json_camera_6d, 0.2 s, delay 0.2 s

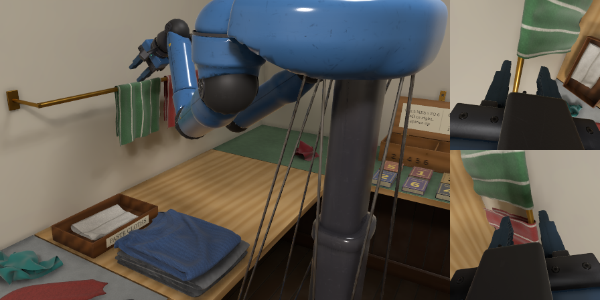R -199 -313 1580, -66 45 60, -52 -85 7, 40. L -295 -263 1434, -66 45 60, 52 85 -6, 40. Base. Camera 769, 2 -94 -33
{"right": {"position": [-0.199, -0.313, 1.580], "rotation": [-0.538, 0.270, -0.799, -0.523, -0.850, 0.065], "gripper": 0.040}, "left": {"position": [-0.295, -0.263, 1.434], "rotation": [0.535, -0.269, 0.801, 0.522, 0.851, -0.063], "gripper": 0.040}, "base": [0.000, 0.000, 0.000]}

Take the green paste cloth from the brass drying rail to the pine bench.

{"right": {"position": [-0.228, -0.300, 1.608], "rotation": [-0.536, 0.273, -0.799, -0.572, -0.814, 0.106], "gripper": 0.040}, "left": {"position": [-0.325, -0.252, 1.464], "rotation": [0.541, -0.272, 0.796, 0.568, 0.816, -0.106], "gripper": 0.040}, "base": [0.000, 0.000, 0.000]}
